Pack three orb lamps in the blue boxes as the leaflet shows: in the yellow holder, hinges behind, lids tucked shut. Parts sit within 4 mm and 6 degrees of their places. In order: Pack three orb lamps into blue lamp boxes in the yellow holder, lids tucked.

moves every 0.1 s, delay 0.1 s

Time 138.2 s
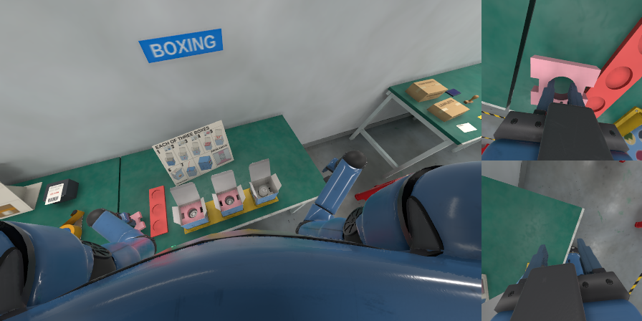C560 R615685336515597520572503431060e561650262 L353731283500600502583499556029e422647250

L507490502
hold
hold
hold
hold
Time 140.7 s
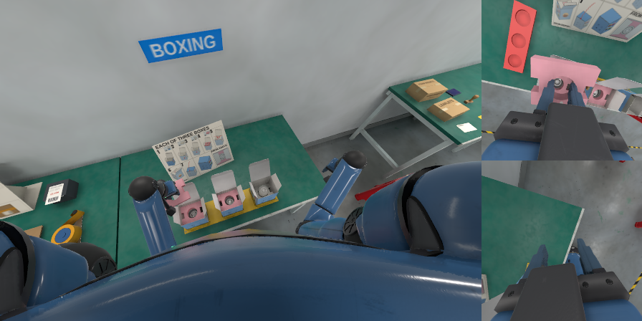C560 R615685336515597520572503431060e561650262 L430671307500597524589489544029e450650224

L558504511500502501500
L558505512499502500500
L557507512498502500500
L558508512498502500500
L558509512497502500500
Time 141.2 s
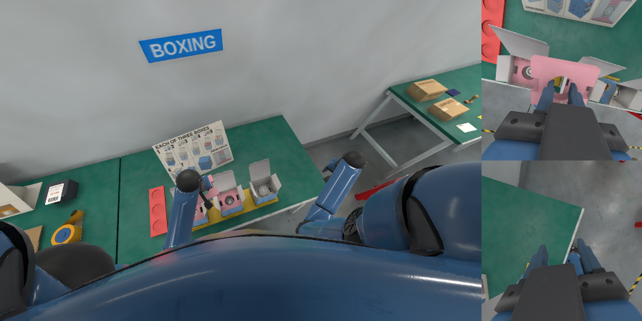C560 R615685336515597520572503431060e561650262 L462674313497598522591493541029e443651230

L558511512496502499500
L557512512496503499500
L557512512496503499500
L557513513495502499500
L557515513494502499500
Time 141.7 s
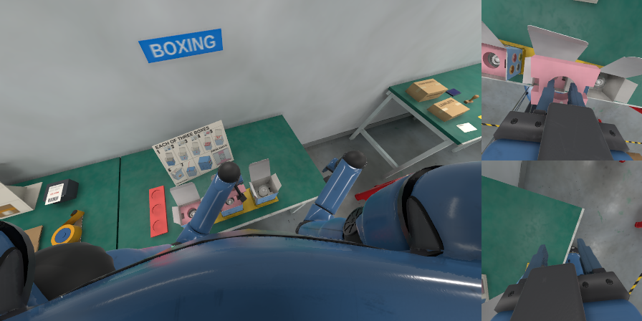C560 R615685336515597520572503431060e561650262 L493680319498599516593496538029e452650248

L556516513494502499500
L555518513494502499500
L553521513494502499500
L546528512495502498500
L537532510497502498500
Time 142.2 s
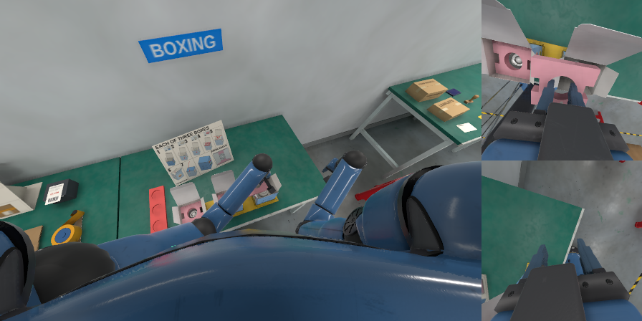C560 R615685336515597520572503431060e561650262 L523690326498600504594500535029e470643265

L523528506498501498500
L510519504499501499500
L503510502
hold
hold
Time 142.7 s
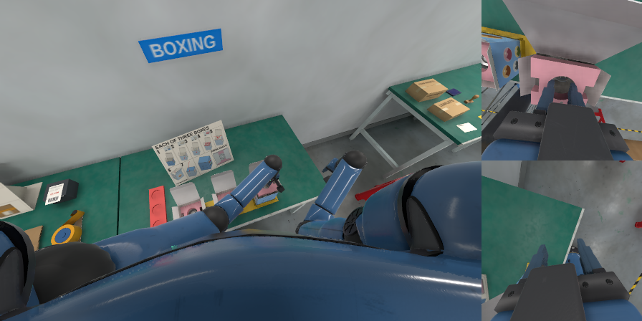C560 R615685336515597520572503431060e561650262 L534702329499600500595501533030e478638272

L500500500
hold
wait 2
L500505498
L501511497500500499500
L501515498
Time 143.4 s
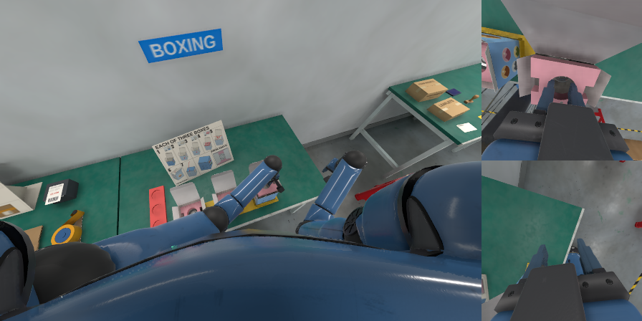C560 R615685336515597520572503431060e561650262 L534703329500600500595500533030e478638272

L500517499
L500518500
L500519500
L500516500
L500512500500500500493
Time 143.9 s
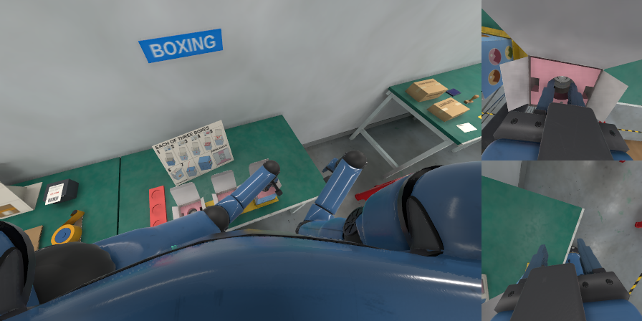C560 R615685336515597520572503431060e561650262 L534713329500600500595500532030e479637273

L501507500
hold
L500500500
hold
hold
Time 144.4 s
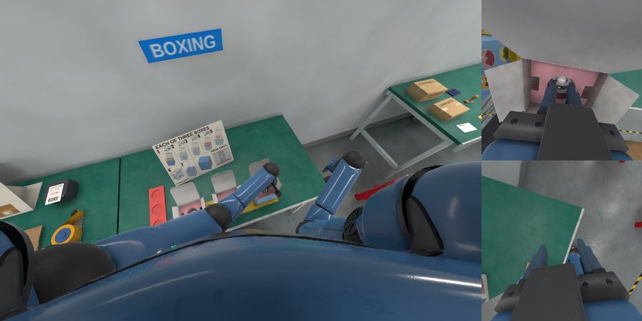C560 R615685336515597520572503431060e561650262 L534717329500600500595500532023e480636274

hold
hold
L500494500
L499485500500500500490
L498473500500501500500
L496464501500503500500
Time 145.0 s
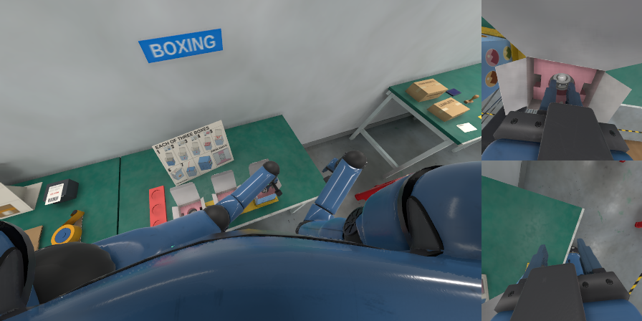C560 R615685336515597520572503431060e561650262 L534712329501600500595500532023e479637273

L488465506500509500500
L480472510499515500500
L481481509499514501500
L487490506500509501500
L494497503500505500500
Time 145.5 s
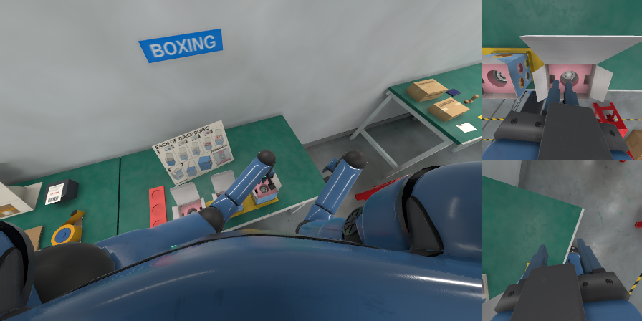C560 R615685336515597520572503431060e561650262 L527697332501600500599500513013e475639272

L498499501
hold
hold
B499500499
B491501491
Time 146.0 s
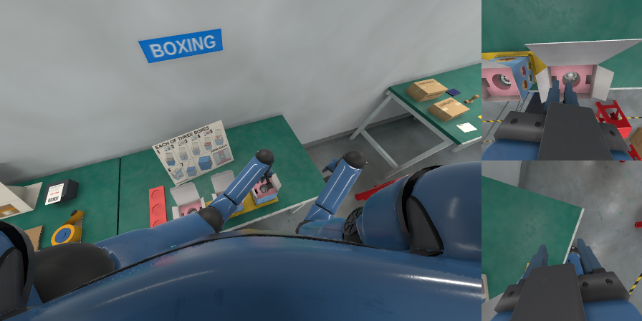C560 R615685336515597520572503431060e561650262 L526697333501600500599499511013e474640272

B476502476
B461505462
B452506454
B450507451
B455506455
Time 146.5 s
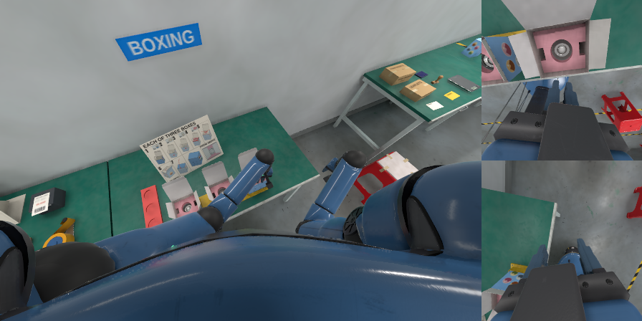C560 R615685336515597520572503431060e559650266 L526697332501600499599499511013e472640274

B467505466
B483503482
hold
hold
hold
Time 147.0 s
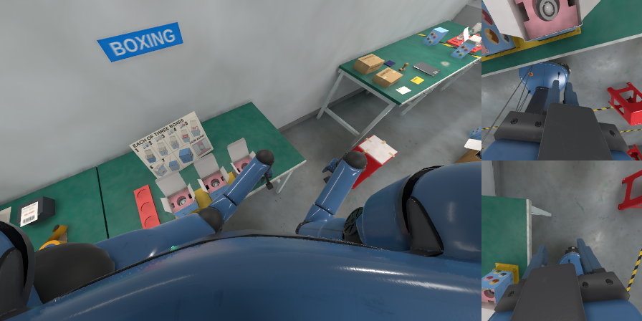C560 R616684336515597521572503431060e561650263 L526697333501600500599499511013e474640272

hold
hold
hold
hold
hold
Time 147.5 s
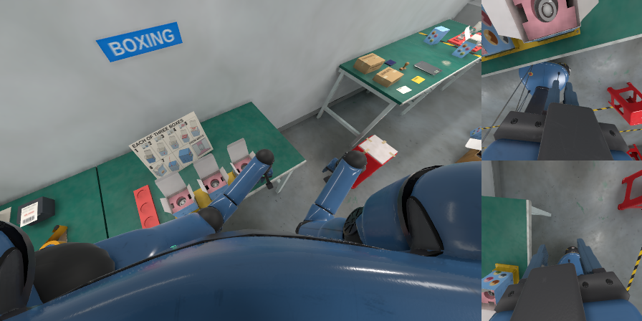C560 R615685337515597521572504431060e560650264 L526697333501600500599499511013e473640274

hold
R499501502500500500510 L499500502500501500500
R494501501501497501500 L495498502500504500500
R487501501503493502500 L489497504500509500500
R473504504505488503500 L478495510500517500500
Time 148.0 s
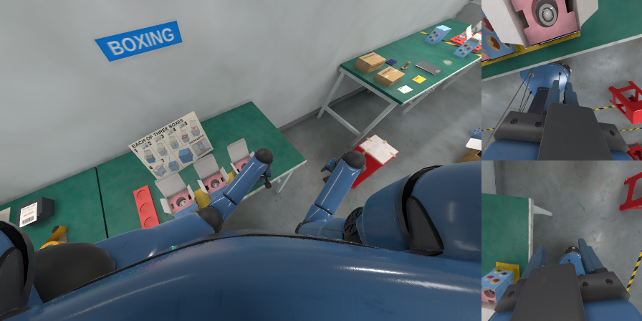C560 R613685336513597522575505434070e560650261 L524697333501600499600499506013e473640271

R460507509507483504500 L467494516500524500500
R451508513510479504500 L458493522500530500500
R446509514512476504500 L453493525500535500500
R444510514513476503500 L452495526501537500500
R445509514514476502500 L453497525501537500500
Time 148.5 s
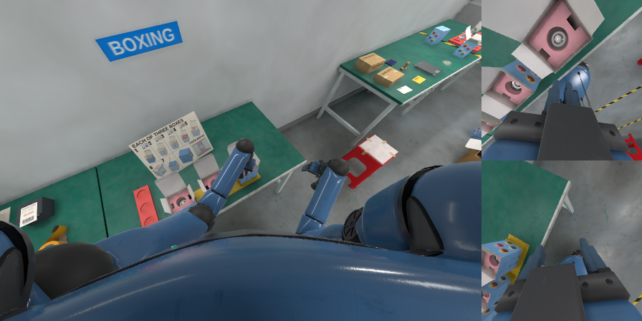C560 R589690342495592540593519467070e554651252 L503693344501600499589499454013e466641274

R445508513515477501500 L458501522500533500500
R445508514516478501500 L465504519500528500500
R445509515517478501500 L475504515501520501500
R445509514518478500500 L485503509501512501500
R445507513520479498500 L493502504501506500500
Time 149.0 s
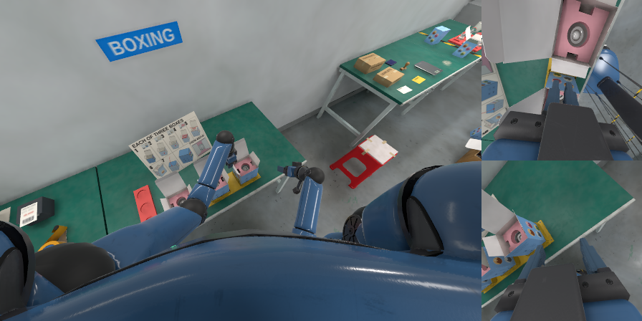C560 R559694351474577558596522515070e549650242 L484694355501600499554499416013e459640279

R446507511522481498500
R450506509522484498500
R457504506520487497500 L501499500500500501500
R470503504515491498500
R482502502510495499500
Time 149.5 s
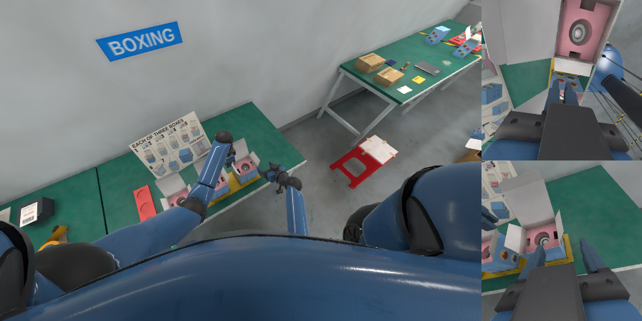C560 R532698356457555572587504549070e551650236 L483695356500600500551500414013e459640280

R492501501505498499500 L500500500
hold
hold
hold
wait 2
R496501505 L500505499
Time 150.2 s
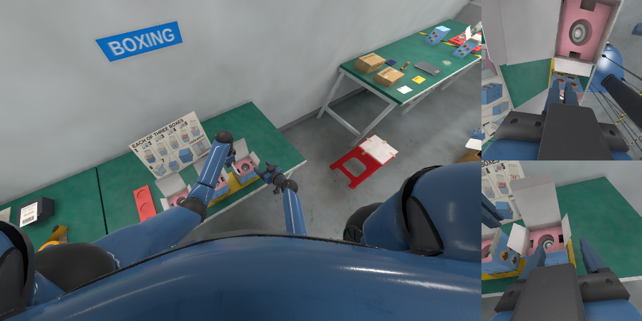C560 R529698356455550574586500551070e552649235 L483695356500600500551500414013e459640280

R492503510 L501512499
R488506517 L503521500
R486508522 L507525502
R488506519 L514518507
R491504512 L521509513
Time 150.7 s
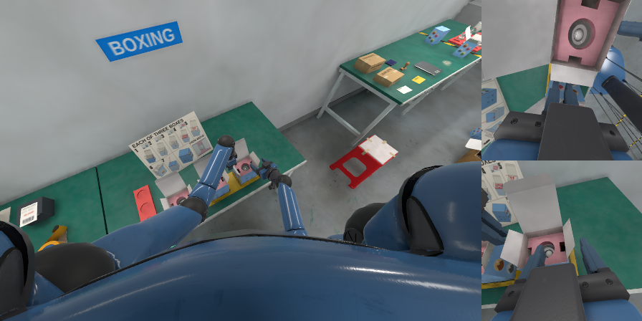C560 R523701365455550574586500552070e553651243 L486704356500600500551499414013e460639280

R491502503 L523505514
R490501495 L522505512
R485501488 L517505509
R481502486 L512504507
R481503487 L506502504
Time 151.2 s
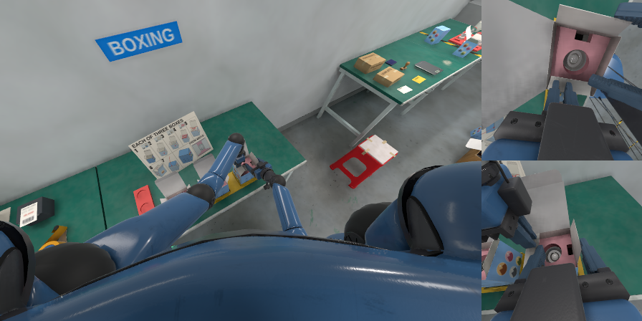C560 R516702363456550574586500551070e553651244 L496708363500600499551499414013e466632290

R484506488 L501499501
R489508492 L501493500
R495509495 L502484502501500500529
L503471507504500502500
R500501499 L503460513507500505500
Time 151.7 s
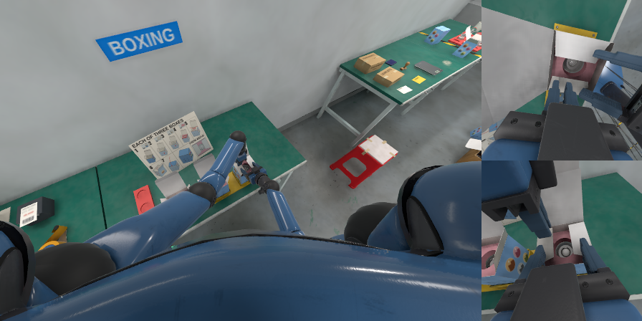C560 R511706359456550574586500551070e555650242 L498703364500600501551501414013e468631291

R500500500 L503454520510500507500
L501454527513500508500
L494463534514500509500
R500500500 L488475538513500508500
L488496530508500505500
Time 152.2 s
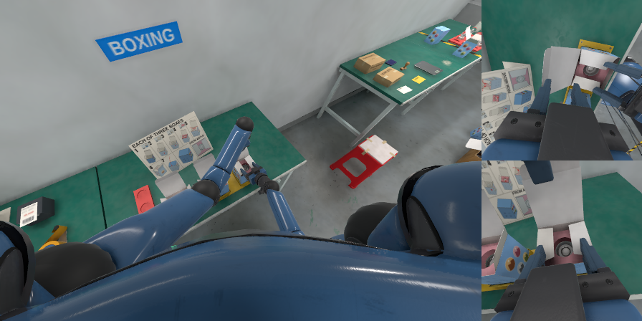C560 R510706359455550574586500552070e555650242 L497680379486596523550527417042e471629292

L492514519504500503500
L499516503
L505510490501500500500
L508506486501500500500
L508504486
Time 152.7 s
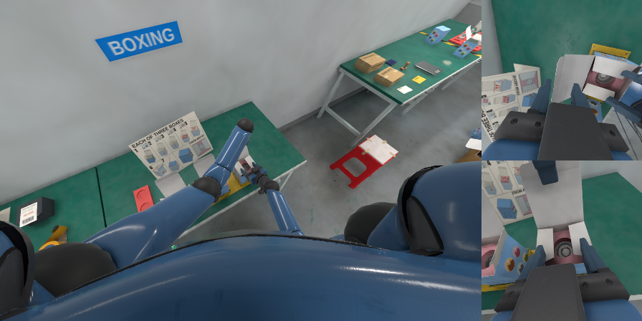C560 R511706359455550574586500552070e555650242 L496685383483594529548534419042e472627294

L507505488
L505506492
L503504496
hold
hold
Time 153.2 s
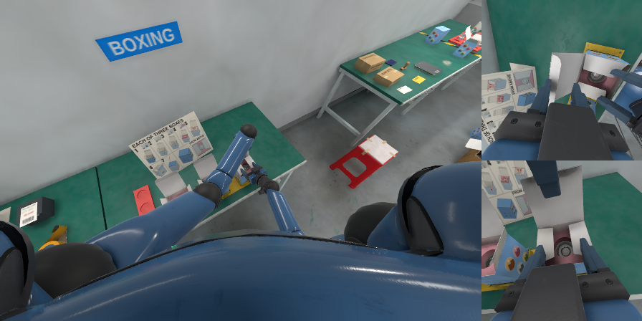C560 R511706359455550574586500552070e555650242 L499687378483594529548534419042e472630290

hold
hold
hold
hold
L500500499
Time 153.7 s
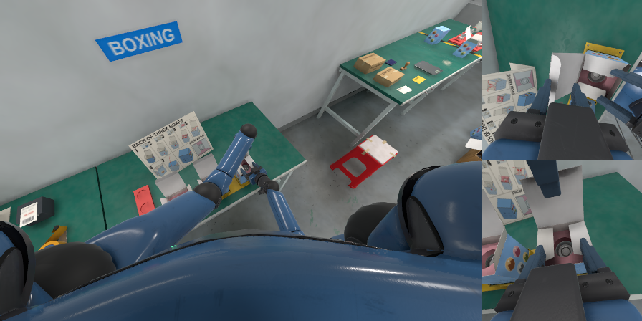C560 R511706359455550574586500552070e555650242 L499687378483594529548534419042e472630290

R500499499
hold
hold
R500500500
L498499503
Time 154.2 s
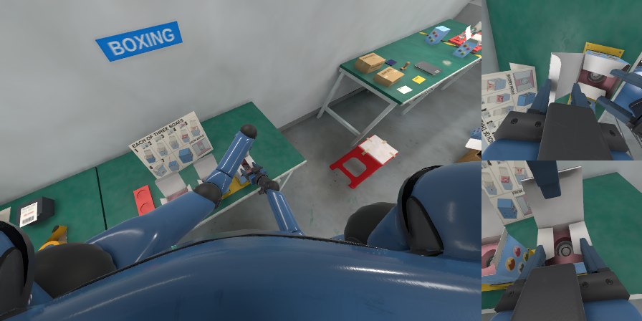C560 R511706359455550574586500552070e555650242 L499687378483594529548534419042e472630290

L495498509
L493501511
L494507510
L499509502498500499500
L507508488495500497500
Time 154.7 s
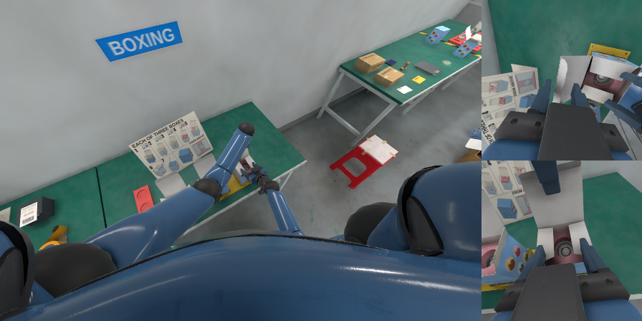C560 R511706359455550574586500551070e555650242 L496689382483594529548534419042e472628293

L515504475492500495500
L520501466489500493500
L521502464489500493500
L520503467491500495500
R502499497 L516506472493500496500
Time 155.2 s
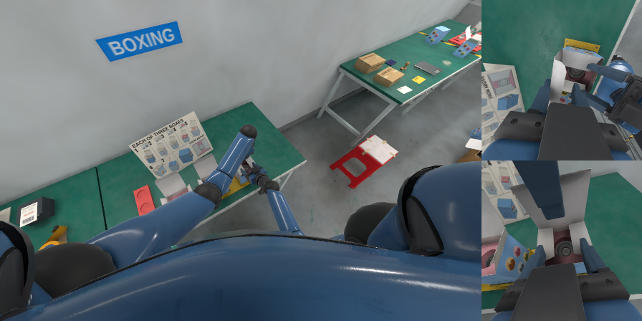C560 R511706359455550574586500552070e555650242 L505691368493599513551515415042e472630290

R507496491 L512507481496500497500
R519494486 L507506489498500499500
R533493486 L503502495
R544492497
R551492513
